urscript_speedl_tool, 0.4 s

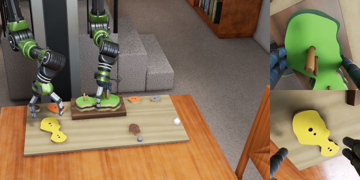R -340 1008 1377, 17 94 -31, 98 -18 1, 101, tips 0 -60 145, 12 59 146, -12 59 146. L -111 1022 1531, -3 100 1, -28 0 -96, 98, tips 0 58 146, 12 -57 147, -12 -58 147. Camera 1096, 2 54 84, 100 -4 0

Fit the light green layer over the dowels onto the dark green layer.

speedl(in_tool([0.000, 0.000, 0.000, 0.00, 0.00, 0.00]), a=5) # right
rq_move(50) # right
set_thumb([0.000, 0.000, 0.000]) # right
set_index([0.000, 0.000, 0.000]) # right
set_middle([0.000, 0.000, 0.000]) # right
speedl(in_tool([0.001, -0.001, 0.003, 0.00, 0.00, 0.00]), a=5) # left
rq_move(87) # left
set_thumb([0.000, 0.000, 0.000]) # left
set_index([0.000, 0.000, 0.000]) # left
set_middle([0.000, 0.000, 0.000]) # left
